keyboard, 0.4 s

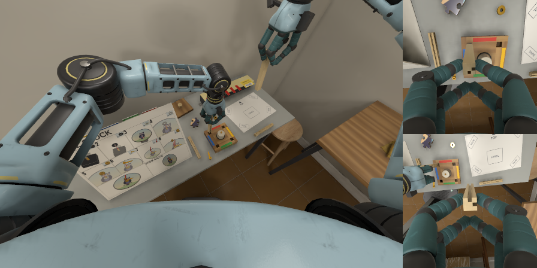R 217 245 411, 0 100 0, 91 0 41, 10, tips 18 -13 131, 19 14 131, -19 6 128, -19 -6 128. L 50 492 358, 1 100 4, 91 -2 41, 10, tips 19 12 131, 19 -14 131, -19 -5 128, -19 6 128. Base. Head 0 60. Camera 669, 0 87 50, 100 0 0

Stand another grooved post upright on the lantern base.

R> x10 index 0 -1 -1 middle 0 -1 0 ring 0 1 0 L> d1 f4 s1 x10 thumb 0 -2 -1 index 0 1 0 ring 0 -1 -1
